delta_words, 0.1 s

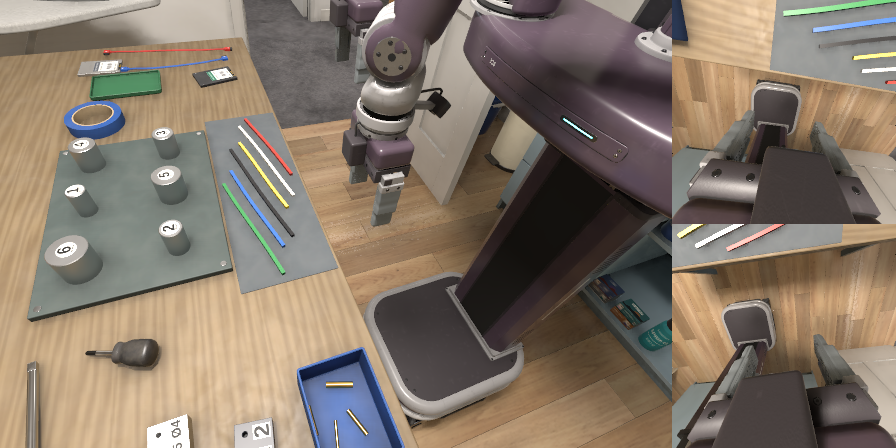R 52 327 685, 0 100 0, -40 0 92, 81. L 74 379 379, 0 100 0, -32 0 95, 81. Base. Camera 1317, 5 76 64, 100 -6 0

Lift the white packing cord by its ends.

R left 32 down 12 away 2 ccw 11 close 11 L left 18 down 8 away 16 cw 9 close 11
